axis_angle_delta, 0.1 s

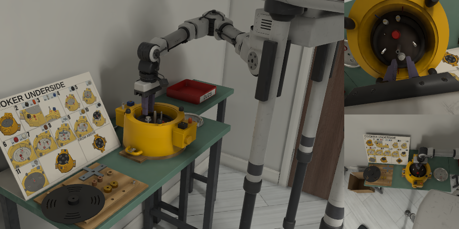R 553 257 892, 0 0 -100, -27 96 0, 26. Base. Camera -462 1044 1447, 68 -61 -41, -65 -76 4

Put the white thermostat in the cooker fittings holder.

position: 0.1 0.0 -1.8
base: 0.0 0.0 0.0
